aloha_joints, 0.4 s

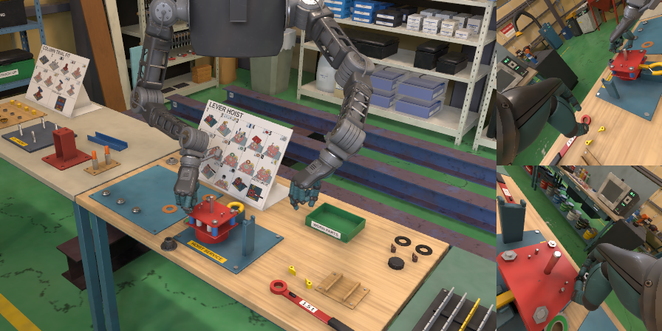R joints 4 17 -32 98 -11 -68 55, 497 -156 89, 0 2 -100, 96 -28 -1, 4, tips 18 33 106, 18 61 108, 7 44 64, -10 42 57. L joints 63 25 -68 48 98 -60 -63, 667 166 215, -1 0 -100, -32 95 1, 17, tips 15 -25 125, 15 -70 125, 6 -43 74, -10 -40 66. Torso joints 606. Base. Camera 1833 -68 947, -88 6 -46, 6 100 2
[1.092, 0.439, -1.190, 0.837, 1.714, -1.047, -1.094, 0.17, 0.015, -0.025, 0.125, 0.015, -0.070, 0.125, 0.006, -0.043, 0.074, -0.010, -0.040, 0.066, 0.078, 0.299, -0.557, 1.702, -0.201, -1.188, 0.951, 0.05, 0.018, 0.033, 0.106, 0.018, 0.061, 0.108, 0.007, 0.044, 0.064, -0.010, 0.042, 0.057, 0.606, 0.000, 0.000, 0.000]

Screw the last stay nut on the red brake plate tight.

[1.090, 0.440, -1.190, 0.840, 1.714, -1.045, -1.093, 0.17, 0.015, -0.025, 0.125, 0.015, -0.069, 0.125, 0.006, -0.044, 0.074, -0.010, -0.040, 0.066, 0.126, 0.219, -0.601, 1.634, -0.359, -1.399, 1.273, 0.00, 0.018, 0.036, 0.104, 0.019, 0.056, 0.106, 0.007, 0.045, 0.063, -0.010, 0.042, 0.057, 0.606, 0.000, 0.000, 0.000]
